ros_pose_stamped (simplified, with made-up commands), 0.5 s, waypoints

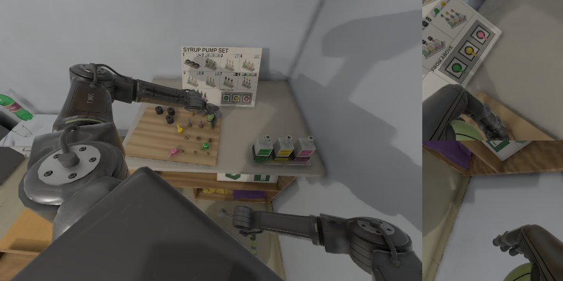R 241 -76 686, -36 -56 -75, 91 -4 -40, 96, tips 15 -12 123, 21 106 124, 4 106 125, -13 107 122, -28 104 102. L 510 367 847, 0 -1 -100, -100 -5 0, 1, tips 15 -38 125, 24 -52 126, 6 -55 125, -10 -40 65, -21 -39 59. Base. Head 37 53. Camera 81 48 1418, 47 36 -80, 61 -79 0
right_pose: {position: {x: 0.2407, y: -0.0761, z: 0.6864}, orientation: {x: 0.630, y: 0.691, z: -0.349, w: 0.062}}
right_gripper: {position: 0.0960}
right_thumb: {thumb_x: 0.0149, thumb_y: -0.0121, thumb_z: 0.1230}
right_index: {index_x: 0.0211, index_y: 0.1057, index_z: 0.1242}
right_middle: {middle_x: 0.0040, middle_y: 0.1064, middle_z: 0.1253}
right_ring: {ring_x: -0.0125, ring_y: 0.1067, ring_z: 0.1216}
right_little: {little_x: -0.0282, little_y: 0.1044, little_z: 0.1022}
left_pose: {position: {x: 0.5098, y: 0.3669, z: 0.8473}, orientation: {x: 0.726, y: -0.688, z: 0.004, w: 0.006}}
left_gripper: {position: 0.0005}
left_thumb: {thumb_x: 0.0149, thumb_y: -0.0379, thumb_z: 0.1247}
left_index: {index_x: 0.0241, index_y: -0.0517, index_z: 0.1257}
left_middle: {middle_x: 0.0064, middle_y: -0.0552, middle_z: 0.1252}
left_ring: {ring_x: -0.0100, ring_y: -0.0403, ring_z: 0.0654}
left_little: {little_x: -0.0212, little_y: -0.0390, little_z: 0.0588}
base: {forward: 0.0000, left: 0.0000, turn_left: 0.000}
head: {pan: 0.653, tilt: 0.929}

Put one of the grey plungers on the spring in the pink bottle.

right_pose: {position: {x: 0.2409, y: -0.0762, z: 0.6864}, orientation: {x: 0.630, y: 0.691, z: -0.350, w: 0.060}}
right_thumb: {thumb_x: 0.0149, thumb_y: -0.0120, thumb_z: 0.1231}
right_index: {index_x: 0.0211, index_y: 0.1056, index_z: 0.1243}
right_ring: {ring_x: -0.0126, ring_y: 0.1067, ring_z: 0.1216}
left_pose: {position: {x: 0.5102, y: 0.3649, z: 0.8625}, orientation: {x: 0.726, y: -0.688, z: 0.004, w: 0.006}}
left_gripper: {position: 0.0000}
left_thumb: {thumb_x: 0.0158, thumb_y: -0.0425, thumb_z: 0.1234}
left_index: {index_x: 0.0235, index_y: -0.0498, index_z: 0.1250}
left_middle: {middle_x: 0.0063, middle_y: -0.0541, middle_z: 0.1245}
left_ring: {ring_x: -0.0100, ring_y: -0.0403, ring_z: 0.0618}
left_little: {little_x: -0.0211, little_y: -0.0390, little_z: 0.0578}
